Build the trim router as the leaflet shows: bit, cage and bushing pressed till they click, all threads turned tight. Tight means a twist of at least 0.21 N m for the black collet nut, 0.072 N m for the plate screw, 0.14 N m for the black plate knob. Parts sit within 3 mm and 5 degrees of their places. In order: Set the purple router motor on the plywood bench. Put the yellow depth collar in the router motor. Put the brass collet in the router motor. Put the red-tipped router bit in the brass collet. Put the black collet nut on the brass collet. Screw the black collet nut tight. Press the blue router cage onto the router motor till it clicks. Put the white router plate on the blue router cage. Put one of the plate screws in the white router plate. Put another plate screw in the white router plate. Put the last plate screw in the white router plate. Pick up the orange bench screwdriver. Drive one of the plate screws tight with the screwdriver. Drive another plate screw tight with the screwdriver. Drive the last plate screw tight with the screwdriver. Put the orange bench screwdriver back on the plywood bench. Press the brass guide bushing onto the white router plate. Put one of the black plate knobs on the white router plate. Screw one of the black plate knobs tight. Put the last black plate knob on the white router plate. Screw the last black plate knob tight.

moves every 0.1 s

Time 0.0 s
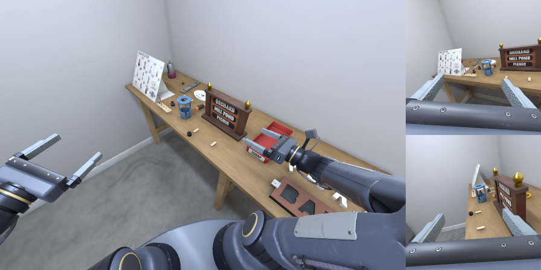C546 R550594343432511573573518566110e561533251 L415571310524507597591533475110e445547192 E488546

hold
R500498500 L500498500
R500493500e500493500 L500493500e500493500
R500486500e500485501 L500486500e500485500
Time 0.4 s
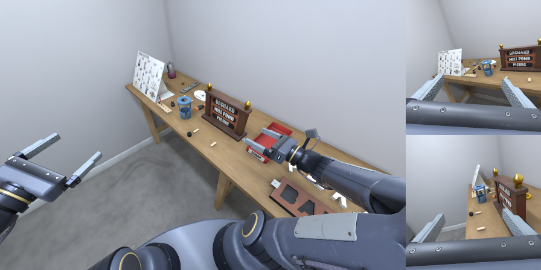C546 R550594343432511573573518566110e561534251 L415571310524507597591533475110e446548192 E488546

R500479500e500479500 L500479500e500479500
R500475500e498479497 L500475500e501479500
R500472500e497479495 L500472500e502479499
R500476500e499479497 L500476499e501479499
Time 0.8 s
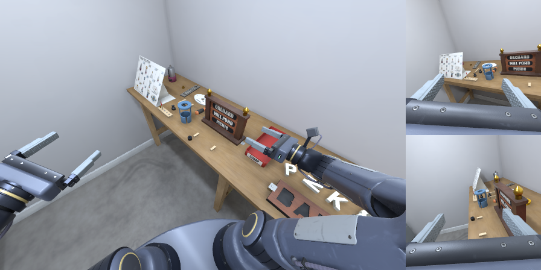C546 R550592343432511573573518566110e560534250 L415569310524507597591533475110e446548192 E488546

R500478500e500478500 L500478500e500479500
R500479500e500478501 L500479500e499478500
R500479500e500478501 L500479500e499478500
R500479500e501478501 L500480500e499478500
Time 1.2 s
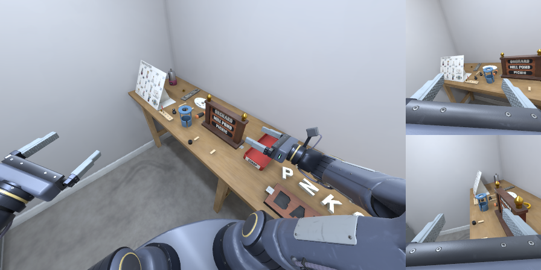C546 R550593343432511573573518566110e560534250 L415570310524507597591533475110e446548192 E488546

R500479500e500479500 L500479500e500478500
R500479500e500479499 L500478500e500479500
R500479500e500479500 L500479500e500479500
R500479500e500478501 L500479500e500478500
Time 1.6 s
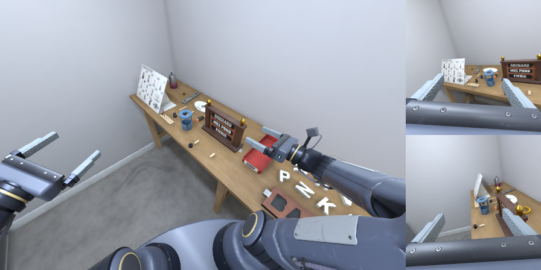C546 R550593343432511573573518566110e560534250 L415570310524507597591533475110e446548192 E488546

R500481500e501478502 L500481500e499478501
R499485500e503479505 L500486500e498478501
R500492500e503486504 L500492500e498486501
R500498500
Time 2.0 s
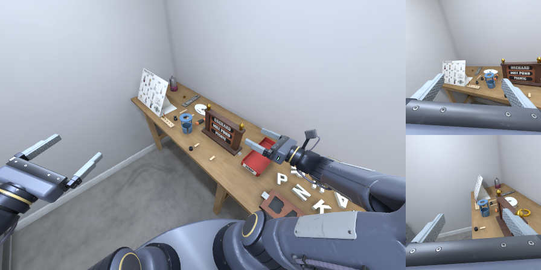C546 R550595343432511573573518566110e561533252 L415572310524507597591533475110e445547193 E488546

hold
hold
hold
hold
B501501499
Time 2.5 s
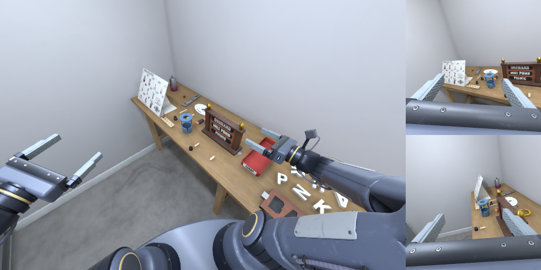C546 R550595343432511573573518566110e561533252 L415572310524507597591533475110e445547192 E488546

B503504496
B506509493
B510514489
B513519485
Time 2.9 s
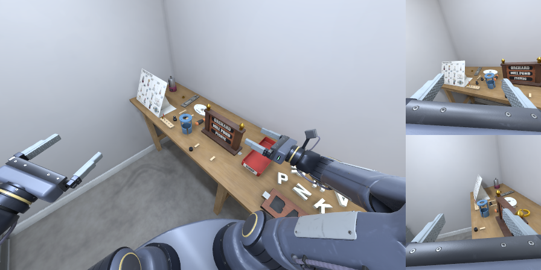C546 R550595343432511573573518566110e561533252 L415571310524507597591533475110e445547193 E488546

B517523481
B520527477
B523531474
B525535471
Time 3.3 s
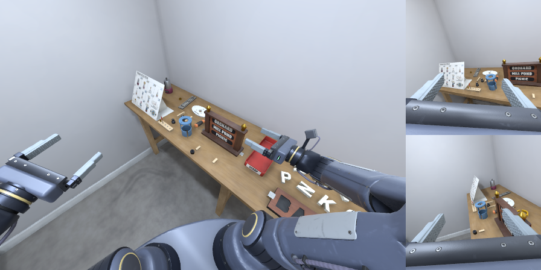C546 R550595343432511573573518566110e561533252 L415571310524507597591533475110e445547193 E488546

B528539468
B531542464
B534545462
B536548460
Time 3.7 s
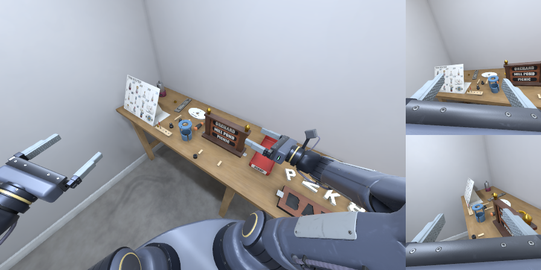C546 R550594343432511573573518566110e561533252 L415572310524507597591533475110e446547193 E488546

B539552457
B540553455
B542554453
B544557452
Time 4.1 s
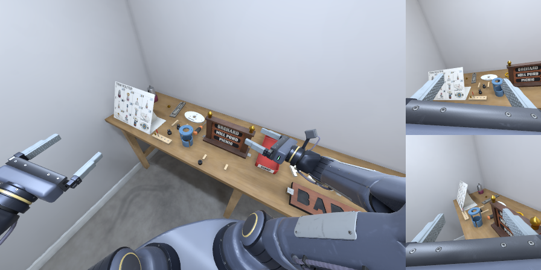C546 R550594343432511573573518566110e561533252 L415571310524507597591533475110e446547193 E488546

B545559450
B546560449
B546560449
B546560449
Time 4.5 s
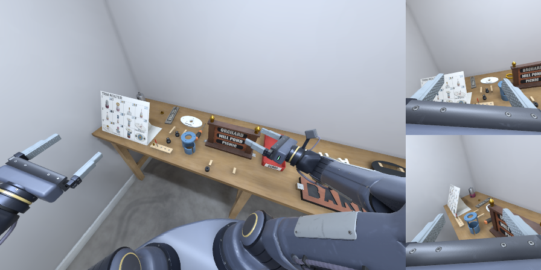C546 R550594343432511573573518566110e562533252 L415572310524507597591533475110e446547193 E488546

B546560449
B546560449
B545559450
B545559450
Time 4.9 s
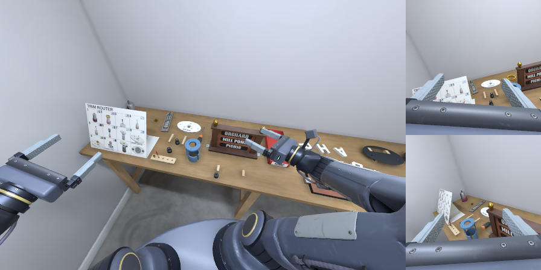C546 R550594343432511573573518566110e562533252 L415572310524507597591533475110e446547193 E488546

B545558450
B544557452
B542555454
B540553455
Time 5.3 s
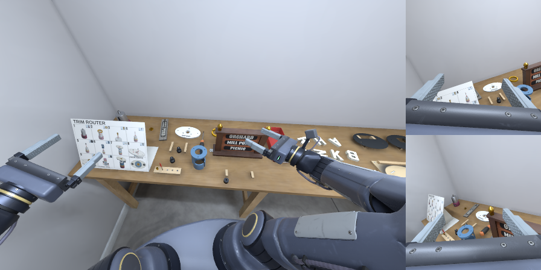C546 R550594343432511573573518566110e562533251 L415572310524507597591533475110e446547192 E488546

B538551456
B536548459
B534545463
B531541466
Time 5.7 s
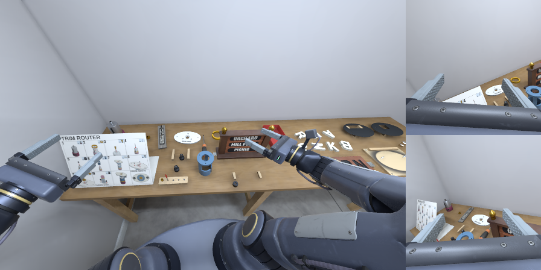C546 R550594343432511573573518566110e562533252 L415572310524507597591533475110e446547193 E488546

B528538468
L502499499 B525535470
B522530475
B519526478
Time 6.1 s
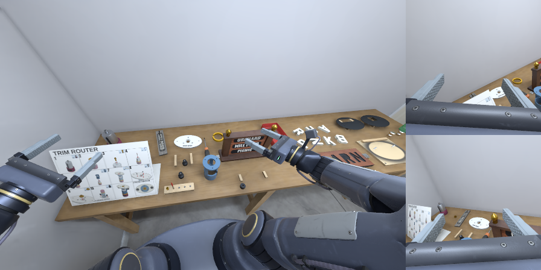C546 R550594343432511573573518566110e562533251 L415572310524507597591533475110e446547193 E488546

B516522482
B512518486
B510513489
B506509492
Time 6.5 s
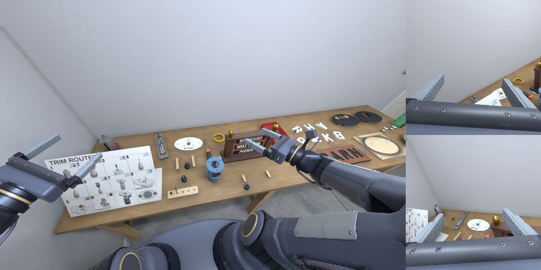C546 R550594343432511573573518566110e562533251 L415572310524507597591533475110e446547193 E488546

hold
hold
hold
hold
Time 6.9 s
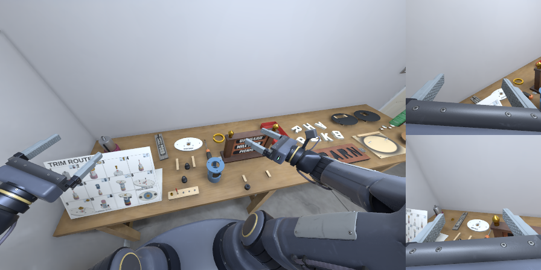C546 R550594343432511573573518566110e561533252 L415571310524507597591533475110e445547193 E488546

hold
hold
E510511
E525529
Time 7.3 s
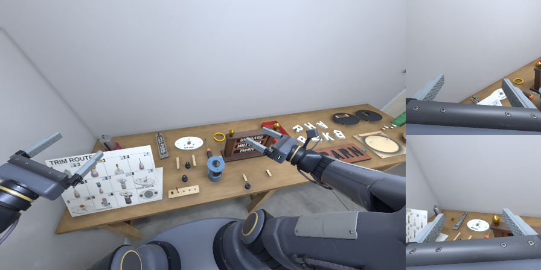C547 R552594342433511574574518564110e562533251 L417571312526507596590533473110e445546194 E489547

E538543
E535540
hold
hold
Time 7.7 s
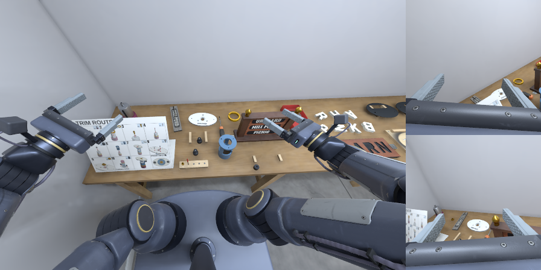C556 R566591336444511582582518554110e564530245 L428568324538507592586533461110e440544203 E496556

hold
hold
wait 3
Le496503497
Le488508492
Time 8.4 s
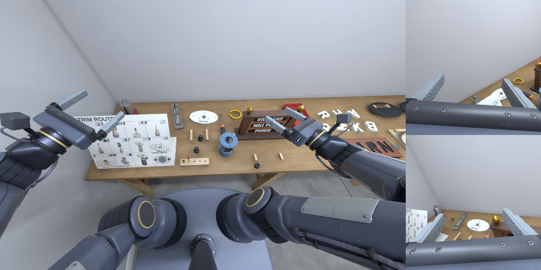C556 R566591336444511582583518553110e564530244 L429568325539507592586533461110e439544204 E497556

Le483511489
Le482512489
Le482512490
L498502504499498500482e484509494
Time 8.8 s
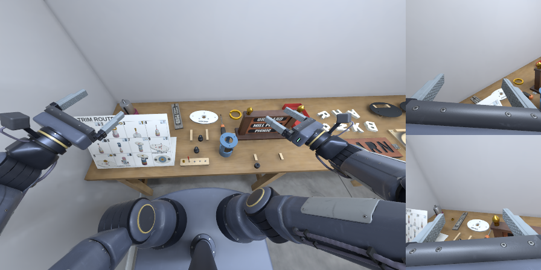C556 R566591336444511582583518554110e564530244 L429568325539507592586533461110e432549199 E497556

L492506514496494499500e489499505
L487511525493489498500
L483514534492486497500
L481516538491484497500
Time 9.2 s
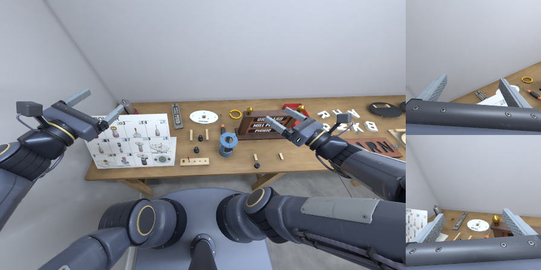C556 R566591336444511582583518553110e564530244 L424572334527514595591528470092e428546205 E497556

L479517540490483497500
L479517538490483497500
L479517538490483497500
L479517537490483497500e482489542
